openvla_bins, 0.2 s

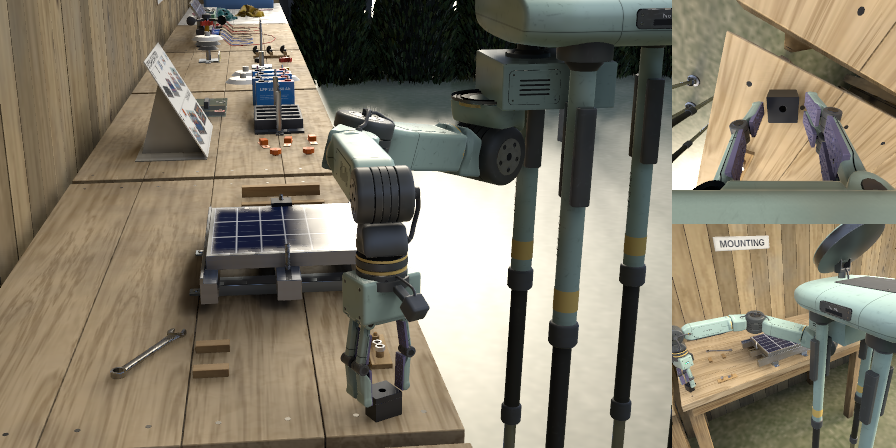R 57 200 1190, 1 95 30, -86 16 -48, 52. Base. Camera 599, -1 -95 -31

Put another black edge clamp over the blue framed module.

128 128 128 128 128 128 25 128 128 128
